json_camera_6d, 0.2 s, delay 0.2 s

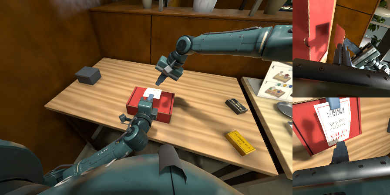R 60 -73 550, -41 54 73, -87 -47 -14, 0. L 22 -1 503, 26 -61 75, 1 -77 -63, 0. Base. Head 9 46. Camera 504, 0 -70 -71
{"right": {"position": [0.060, -0.073, 0.550], "rotation": [-0.272, 0.696, -0.664, -0.869, -0.474, -0.141], "gripper": 0.000}, "left": {"position": [0.022, -0.001, 0.503], "rotation": [-0.966, -0.173, 0.192, 0.013, -0.774, -0.633], "gripper": 0.000}, "base": [0.000, 0.000, 0.000], "head": [0.164, 0.796]}

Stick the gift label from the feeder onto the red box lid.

{"right": {"position": [0.059, -0.072, 0.552], "rotation": [-0.272, 0.696, -0.664, -0.869, -0.474, -0.141], "gripper": 0.000}, "left": {"position": [0.021, 0.000, 0.505], "rotation": [-0.965, -0.173, 0.194, 0.012, -0.774, -0.633], "gripper": 0.000}, "base": [0.000, 0.000, 0.000], "head": [0.163, 0.795]}
